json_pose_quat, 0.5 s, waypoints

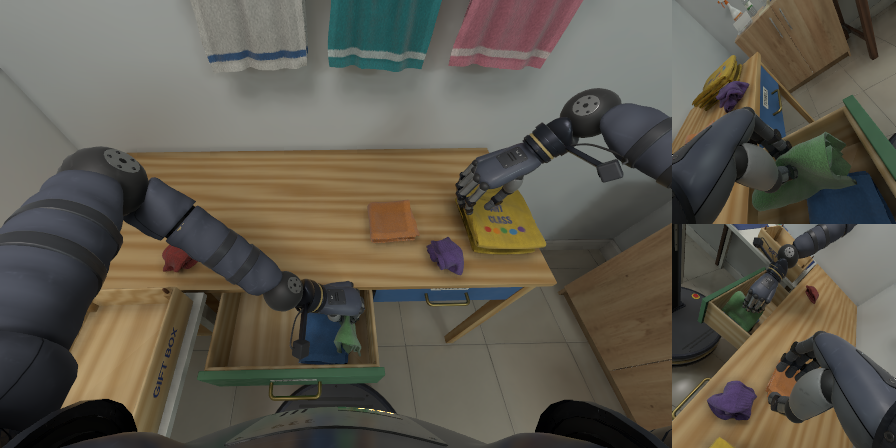R 490 -300 1014, 0 0 -100, -15 99 0, 28, tips 15 25 124, 21 68 125, 4 69 125, -12 68 122, -28 71 109. L 325 -32 793, 2 -13 -99, -16 98 -13, 7, tips 13 -29 126, 22 -51 126, 4 -51 126, -12 -47 121, -28 -49 109. Base. Head 0 54. Camera 123 0 1462, 58 0 -81, 0 -100 0
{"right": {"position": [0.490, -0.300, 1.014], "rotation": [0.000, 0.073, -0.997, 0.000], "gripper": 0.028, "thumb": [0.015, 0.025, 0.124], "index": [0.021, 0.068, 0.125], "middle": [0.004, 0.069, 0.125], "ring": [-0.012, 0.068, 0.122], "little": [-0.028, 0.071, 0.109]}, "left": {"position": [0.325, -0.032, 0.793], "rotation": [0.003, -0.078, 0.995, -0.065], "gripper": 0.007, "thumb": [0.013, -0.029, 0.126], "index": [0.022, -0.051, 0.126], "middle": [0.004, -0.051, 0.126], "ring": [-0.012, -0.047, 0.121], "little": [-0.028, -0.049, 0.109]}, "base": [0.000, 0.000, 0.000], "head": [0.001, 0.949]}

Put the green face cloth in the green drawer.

{"right": {"gripper": 0.029, "middle": [0.004, 0.068, 0.125], "ring": [-0.012, 0.068, 0.121], "little": [-0.028, 0.070, 0.109]}, "left": {"position": [0.324, 0.026, 0.733], "rotation": [0.007, -0.078, 0.995, -0.065], "gripper": 0.000, "thumb": [0.019, -0.067, 0.110], "index": [0.019, -0.032, 0.117], "middle": [0.005, -0.040, 0.120], "ring": [-0.011, -0.044, 0.120]}}
